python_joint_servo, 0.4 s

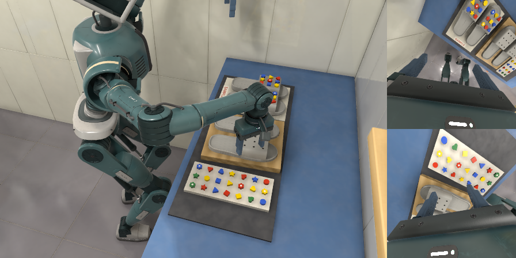R joints 122 61 -123 90 -75 86 -85, 475 -387 174, -1 1 -100, -94 -33 1, 71. L joints 141 23 -125 72 -44 97 -143, 485 167 383, 0 0 -100, 0 -100 0, 110. Torso joints 343. Base. Camera 242 -1096 971, 5 71 -70, 100 -9 -1
right.servo_j([2.131, 1.066, -2.144, 1.569, -1.301, 1.510, -1.489])
right.gripper.move(0.071)
left.servo_j([2.468, 0.403, -2.175, 1.256, -0.765, 1.695, -2.492])
left.gripper.move(0.110)
torso.move(0.343)
base.move(0.000, 0.000, 0.000)

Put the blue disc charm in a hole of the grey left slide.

right.servo_j([1.923, 1.072, -2.121, 1.318, -1.345, 1.392, -1.322])
right.gripper.move(0.061)
left.servo_j([2.467, 0.403, -2.176, 1.258, -0.765, 1.693, -2.492])
